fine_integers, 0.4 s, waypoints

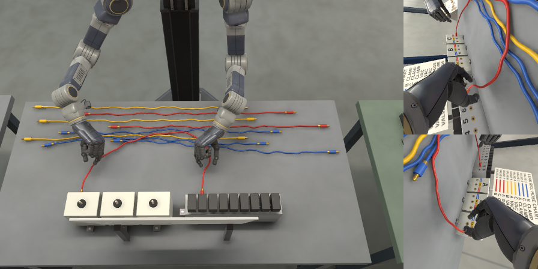R 578 -304 91, 70 -20 -68, 31 95 4, 10, tips 15 29 124, 15 64 126, 7 44 74, -9 40 66, -21 39 60. L 577 109 59, 73 10 -68, -18 98 -4, 21, tips 15 -22 125, 15 -72 126, 6 -44 74, -10 -40 66, -21 -39 59. Base. Camera 1076 81 1202, -47 1 -88, 1 100 0
57752,-30388,9131,3822,22895,-1175,1022,1500,2864,12414,1515,6366,12554,656,4406,7438,-946,4027,6557,-2092,3920,5967,57673,10908,5913,-2303,23055,428,2068,1519,-2213,12450,1532,-7190,12566,636,-4371,7400,-1001,-4040,6597,-2141,-3933,5934,0,0,0

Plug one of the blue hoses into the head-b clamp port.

54733,-28288,8905,7375,22146,-2713,208,1529,3556,12229,1610,5495,12330,659,4367,7208,-996,4027,6455,-2110,3920,5787,57443,13646,2011,-1651,23126,133,1644,1519,-2498,12400,1529,-6697,12515,633,-4378,7399,-1007,-4058,6604,-2092,-3887,5876,19,-21,-1
